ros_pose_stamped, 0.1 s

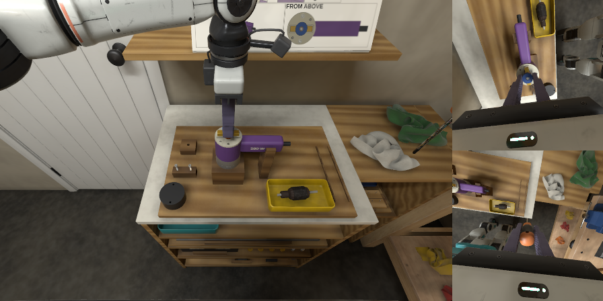R 403 -373 391, 0 0 -100, 0 -100 0, 33. L 488 -4 215, 0 0 -100, -100 1 0, 28. Base. Head 0 52. Camera 145 0 563, 62 0 -79, 0 -100 0
right_pose: {position: {x: 0.4033, y: -0.3733, z: 0.3907}, orientation: {x: 1.000, y: -0.001, z: 0.000, w: 0.000}}
right_gripper: {position: 0.0325}
left_pose: {position: {x: 0.4884, y: -0.0041, z: 0.2150}, orientation: {x: 0.704, y: -0.710, z: -0.001, w: 0.000}}
left_gripper: {position: 0.0276}
base: {forward: 0.0000, left: 0.0000, turn_left: 0.000}
head: {pan: 0.002, tilt: 0.908}

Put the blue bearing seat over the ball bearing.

right_pose: {position: {x: 0.4033, y: -0.3732, z: 0.3908}, orientation: {x: 1.000, y: -0.001, z: 0.000, w: 0.000}}
right_gripper: {position: 0.0001}
left_pose: {position: {x: 0.4884, y: -0.0041, z: 0.2110}, orientation: {x: 0.704, y: -0.710, z: 0.000, w: -0.001}}
left_gripper: {position: 0.0178}
base: {forward: 0.0000, left: 0.0001, turn_left: 0.000}
head: {pan: 0.002, tilt: 0.905}
